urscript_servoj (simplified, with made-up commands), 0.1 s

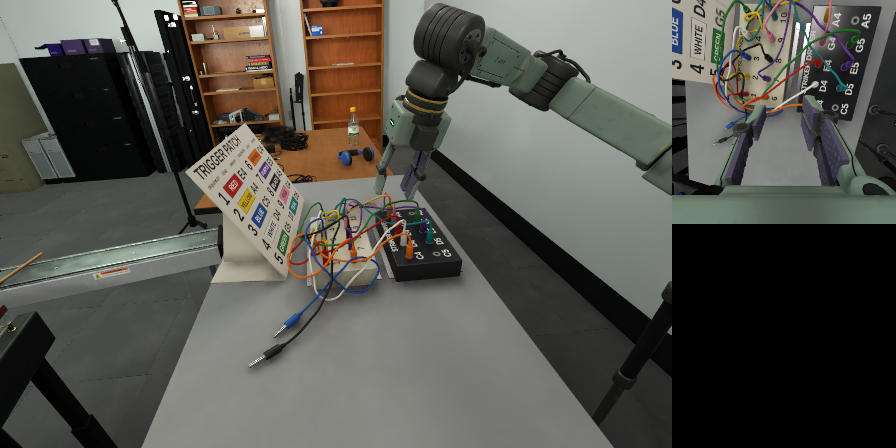R joints 50 111 -72 101 -84 101 120, 748 3 216, 27 -17 -95, -90 -41 -18, 46. Torso joints 599. Base. Camera 721 558 447, 22 -84 -49, -97 -22 -6
servoj([0.8682, 1.9458, -1.2632, 1.7605, -1.4697, 1.7663, 2.1005])
rq_move(157)
set_torso([0.599])
set_base([0.000, 0.000, 0.0000])

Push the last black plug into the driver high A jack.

servoj([0.7135, 1.9280, -1.3079, 1.5416, -1.4071, 1.7628, 2.2517])
rq_move(217)
